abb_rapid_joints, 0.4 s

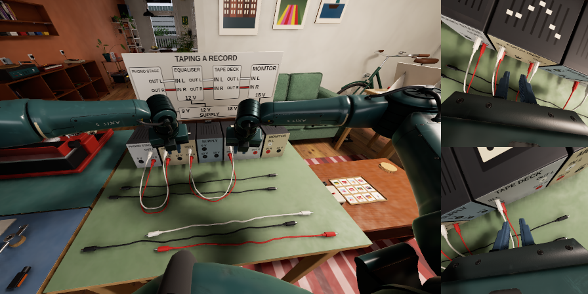R joints 101 42 -104 107 -109 76 -96, 522 -187 122, 40 -10 -91, -27 -96 -2, 21. L joints 103 19 -105 89 -101 73 -104, 560 56 136, 40 3 -91, 6 -100 -1, 21. Torso joints 339. Base. Camera 113 -19 479, 77 -17 -62, -22 -98 0
T_ROB_R: MoveAbsJ [101.3,42.3,-104.5,107.3,-108.6,76.4,-95.5], vmax, fine, tool0;
T_ROB_R: g_MoveTo 21.2;
T_ROB_L: MoveAbsJ [103.0,19.3,-105.1,88.9,-101.1,73.2,-104.4], vmax, fine, tool0;
T_ROB_L: g_MoveTo 21.2;
Set_torso [338.5];
Set_base [0.0,0.0,0.0];

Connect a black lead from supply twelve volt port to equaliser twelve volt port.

T_ROB_R: MoveAbsJ [100.1,43.6,-105.7,111.3,-110.5,83.6,-76.6], vmax, fine, tool0;
T_ROB_L: MoveAbsJ [104.5,26.3,-107.2,95.5,-102.6,78.6,-89.0], vmax, fine, tool0;
